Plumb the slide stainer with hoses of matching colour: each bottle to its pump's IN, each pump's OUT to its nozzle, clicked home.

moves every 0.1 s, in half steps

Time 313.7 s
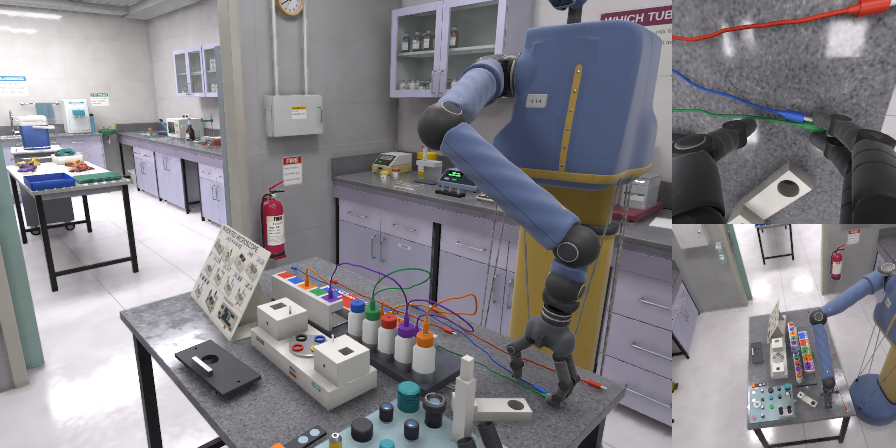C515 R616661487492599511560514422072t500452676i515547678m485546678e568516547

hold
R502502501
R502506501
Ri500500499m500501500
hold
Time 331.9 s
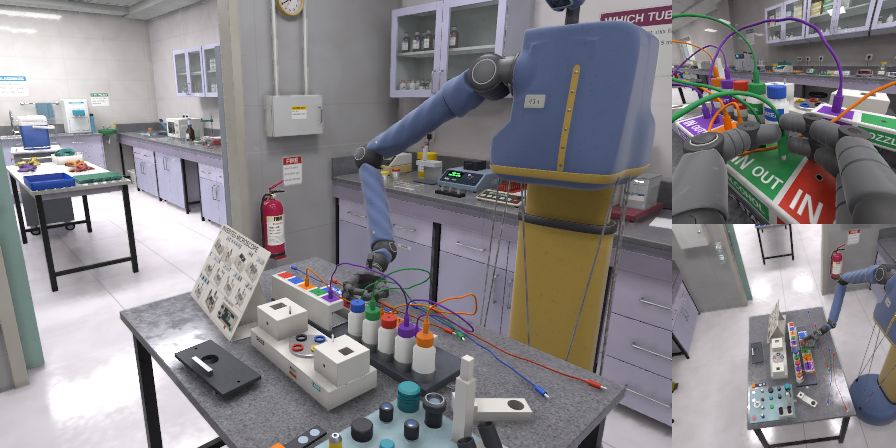C515 R518643569473505404404504527002t500485659i515504660m485514661e536560727

hold
hold
hold
hold
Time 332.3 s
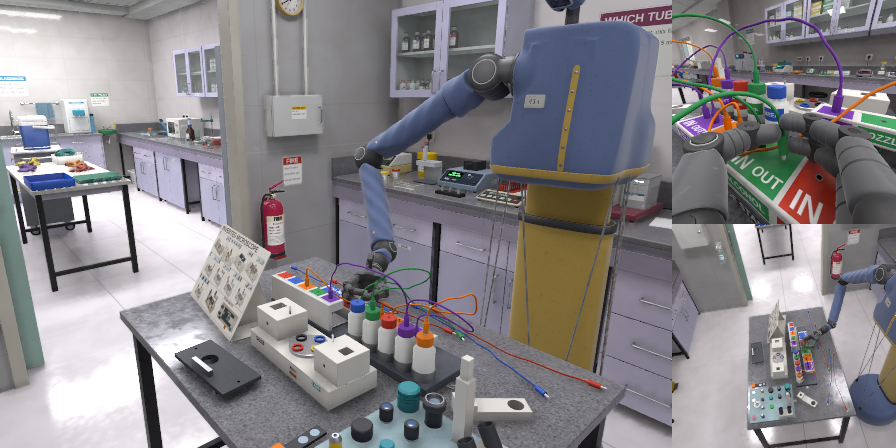C515 R518643569473505404404504527002t500485659i515504660m485514661e536560727

hold
R500502504t500511493i500492494m500489494
R498504508t500513492i500490493m500487493
R498506508t500514492
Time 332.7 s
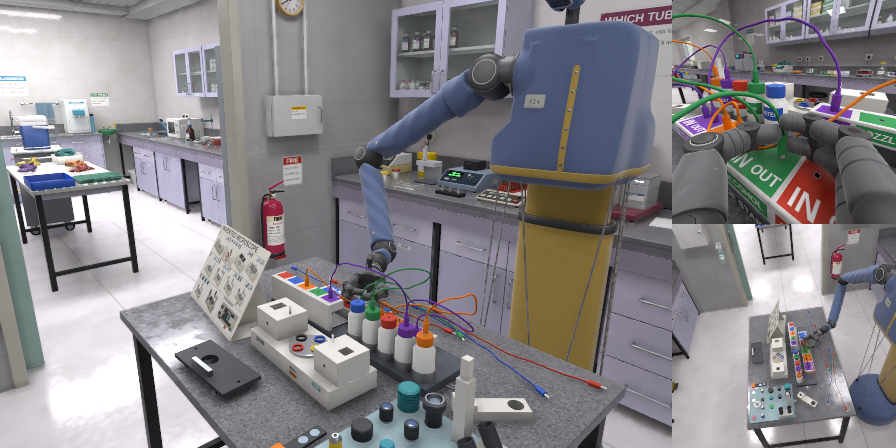C515 R517644569473505404404504527000t500485658i515503660m485513661e536560727

R499510506
R500508504
R500504504
hold
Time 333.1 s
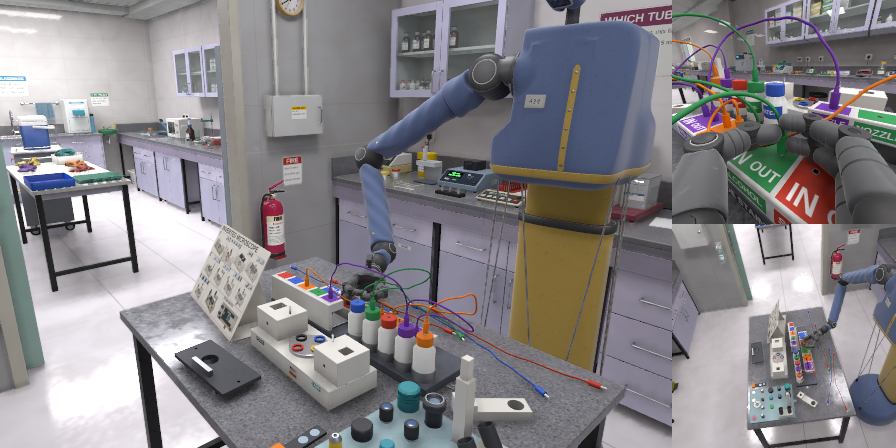C515 R517644570473505404404504527000t500485658i515503660m485513661e536560727

hold
R501510503
R501518503
R500522504
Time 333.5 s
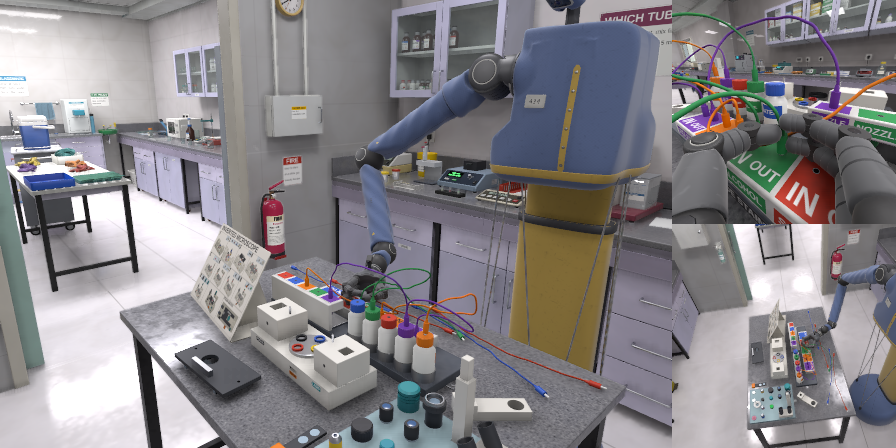C515 R517645570473504404404504527000t500485658i515503660m485513661e537561727

R500526504
R500520504
R501520507
hold
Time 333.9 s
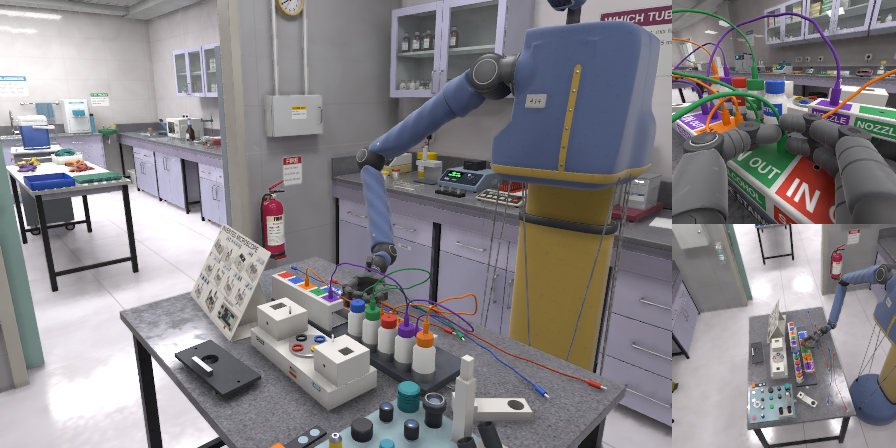C515 R517646570473504404404504527000t500485658i515503660m485513661e537562726

R501518507
R501508507
R501498507e496494500
R502496505m500488493
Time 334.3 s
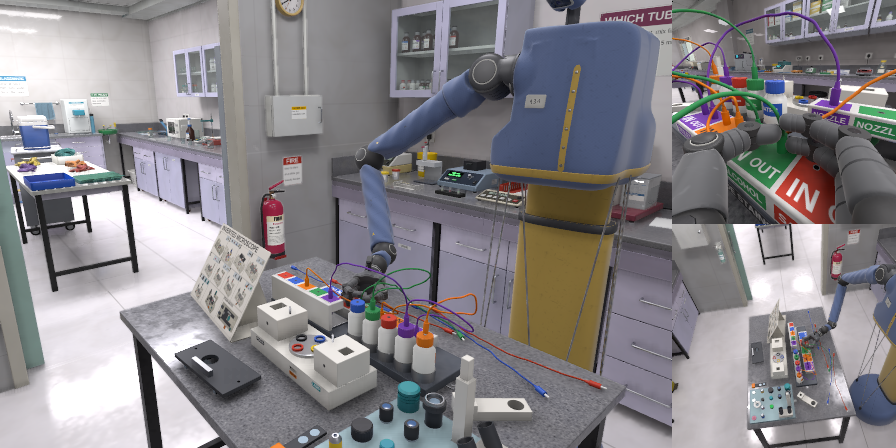C515 R517646570473505404404504527000t500485659i515503660m485513661e537561727

hold
Ri500490494
hold
R500498504499500502500
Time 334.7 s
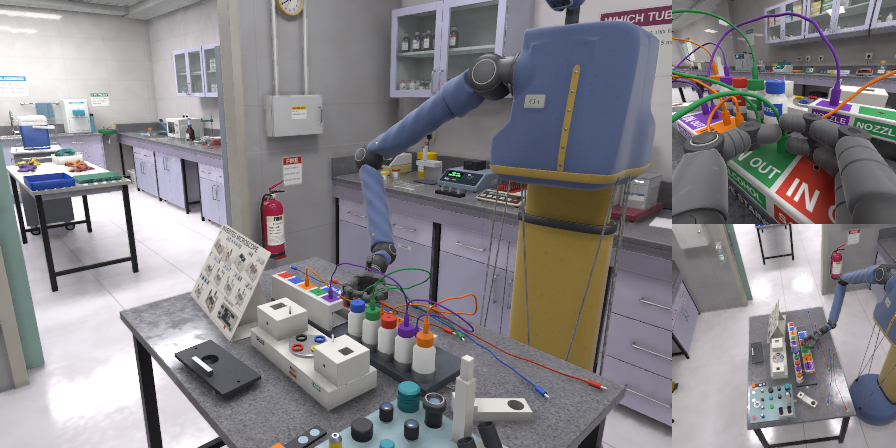C515 R517646570473505404404504527000t500485659i515503660m485513661e536560727

R501498503t500509494i500496496m500492495
R503496499t500502498i500506499m500499498
Rt500496500i500513500m500504499
Rt500495500i500513500m500504498
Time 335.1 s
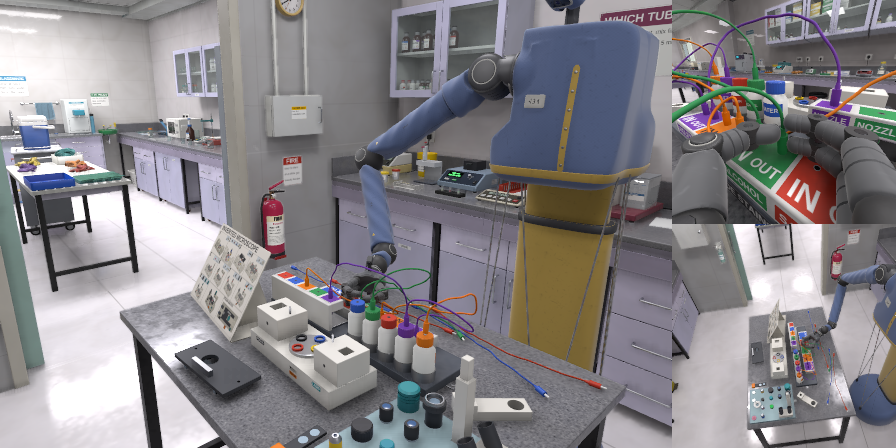C515 R517646570473505404404504527007t500484658i515511659m485515661e537561726

Ri500512501m500504499
R502496501i500505501m500502500
R503494504i500501500
R504492509
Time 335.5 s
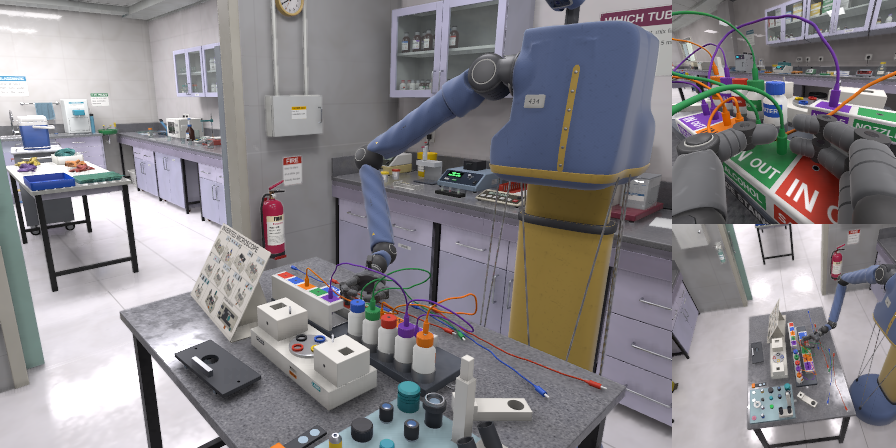C515 R517645571473505404404504527015t500481658i515519660m485518660e537560727

R507490517
R509488522t500496500i500504500m500504500
R511480530500492500500t500494500i500506500m500507500
R514474534499482502500i500506500
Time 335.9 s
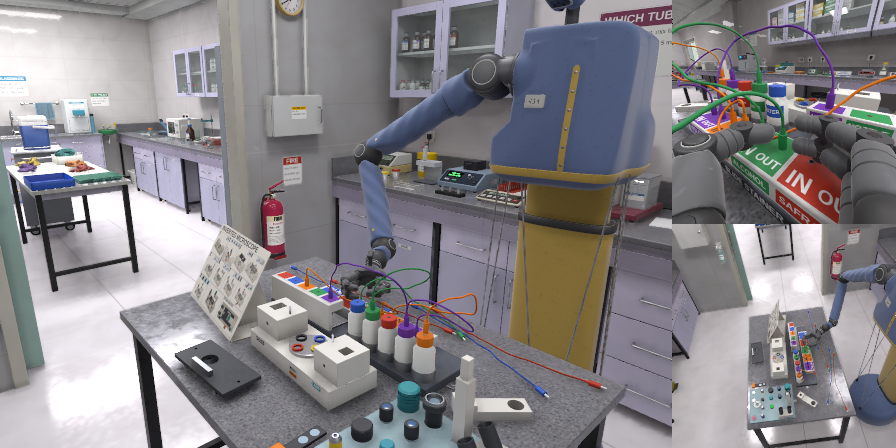C515 R519642576477505403403504523023t500476658i515522660m485522660e536556730

R514464539499470502500
R518460539500458500500
R522458536500452500500
R525456531500452500500
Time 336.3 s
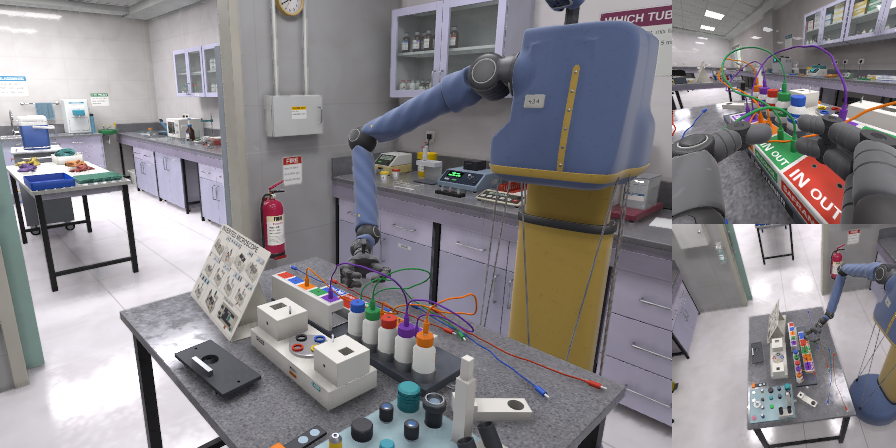C515 R524634584506505400400503494028t500475658i515524660m485525660e530542736

R529456526504450502500e468432502
R533458519507450504500e466432496
R535458511513452505500e469434495
R538462508517452506500e471440492
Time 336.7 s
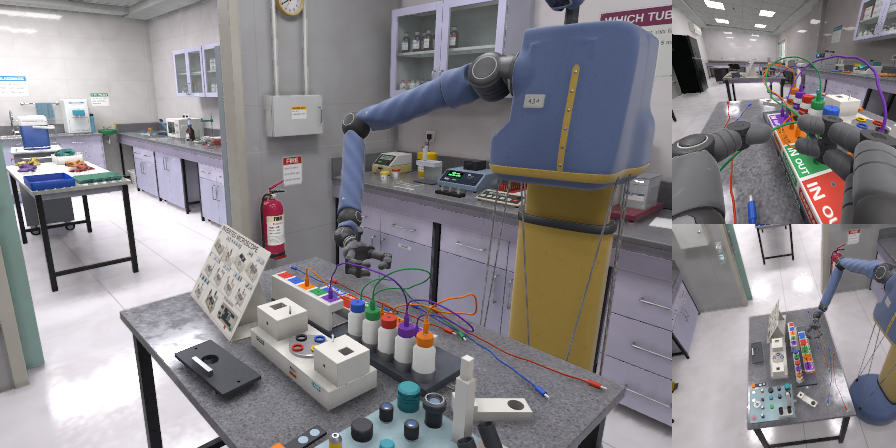C515 R531626588538512408408503462028t500475658i515524660m485525660e524527737

R541464503518454509500e473450486
R541468499517456511500
R544472493516458513500
R545476491516458513500
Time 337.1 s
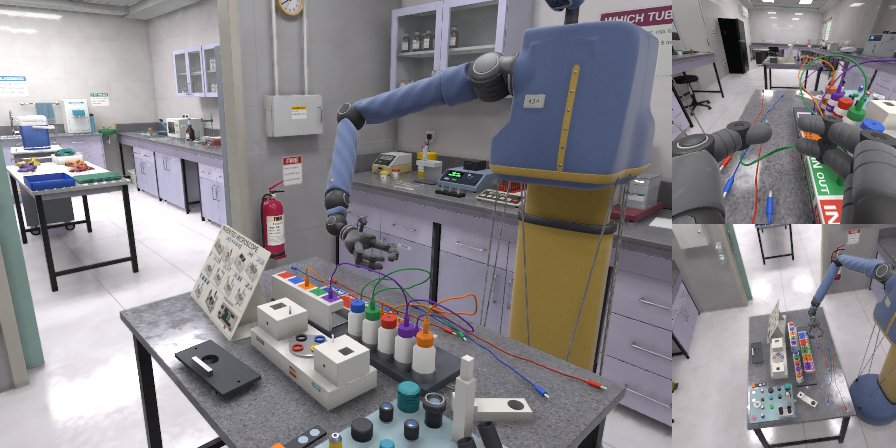C515 R541621588562525426423502436028t500475658i515524660m485525660e519518733

R548478486517456515500
R552482482516456517500
R554484478515454519500
R557488477514454521500
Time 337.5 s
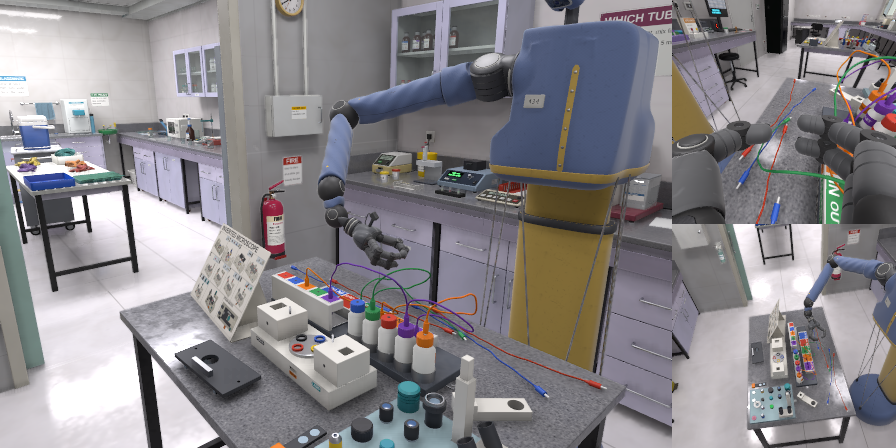C515 R551618585577540451446502416028t500475658i515524660m485525660e512516721

R558492474512454524500e455490390
R560496470511454526500
R559500467511454528500
R560504466509452527500
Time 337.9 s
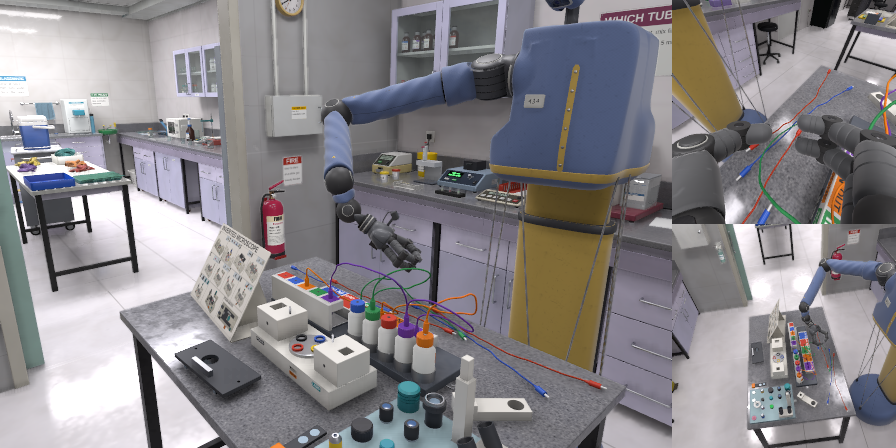C515 R564619580579557480475501403028t500475658i515524660m485525660e504515698

R559506463506452528500
R559510463503452529500
R557514464501452530500
R555518463498454530500e495488356
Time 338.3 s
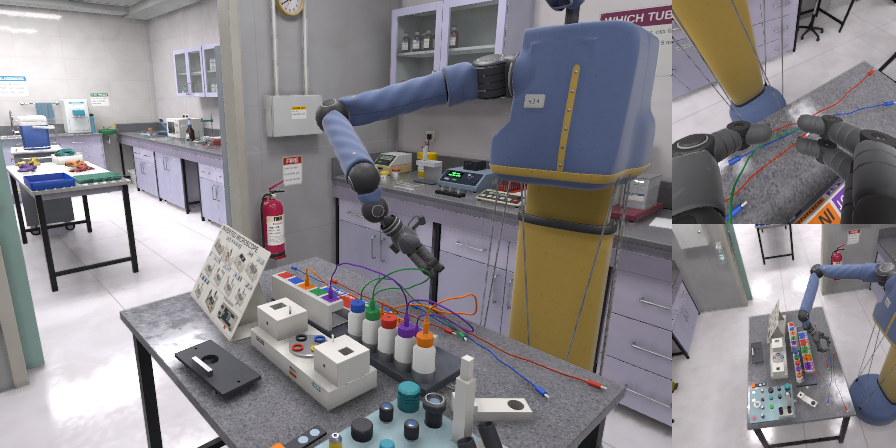C515 R575623573568573506509500400028t500475658i515524660m485525660e500514669

R552520464496454529500e502486355
R551524465494452530500e511490360
R549526466490452529500e519494366
R544528466488452528500e523492375
